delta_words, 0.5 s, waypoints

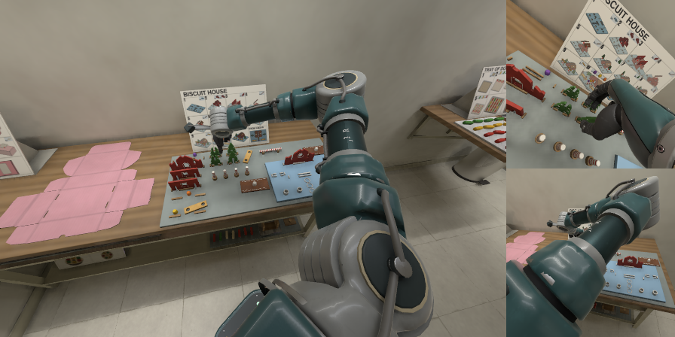R -142 487 546, -5 100 0, -20 -1 98, 31, tips 15 24 124, 23 69 126, 6 70 125, -10 40 65, -21 39 59. Base. Head -43 49. Camera 629, 0 75 66, 100 0 0

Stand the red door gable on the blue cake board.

R left 174 down 20 near 11 cw 1 tipright 3 close 1t500500500i500499500m500500500r500501499l500500500 B500500500 E500500
